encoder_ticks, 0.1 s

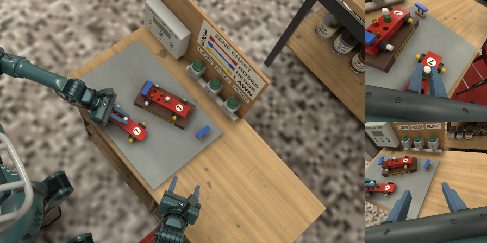R joints 62 56 -48 112 -104 58 7, 545 -164 213, 60 56 -57, 67 -74 -2, 62. L joints 41 59 -50 122 -121 47 12, 488 151 82, 57 -54 -61, -69 -73 1, 15. Torso joints 341. Base. Camera 299 -289 1420, 26 24 -94, 88 -46 12
2752,2681,1506,3319,867,2704,2133,62,2512,2722,1484,3431,670,2578,2186,15,341,0,0,2048

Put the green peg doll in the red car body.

2752,2681,1506,3319,867,2704,2133,62,2510,2722,1484,3431,667,2577,2187,0,341,0,0,2048
